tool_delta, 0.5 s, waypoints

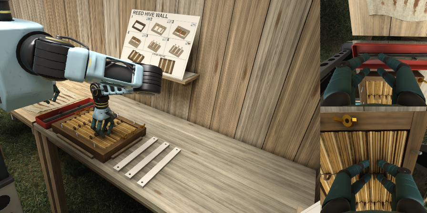R -231 570 855, 0 100 0, -58 0 -82, 15, tips 19 -16 131, 19 16 131, -19 14 131, -19 -15 131. L -561 508 1043, 0 100 0, 57 0 82, 16, tips 19 16 131, 19 -16 131, -19 -16 131, -19 16 131. Base. Camera 633, 3 44 90, 100 -7 0

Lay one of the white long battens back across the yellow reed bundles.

R500500481500500500497t500501500i500498500m500500500r500501500 L500500500500500500501t500500500i500499500m500500500r500500500 B500500500
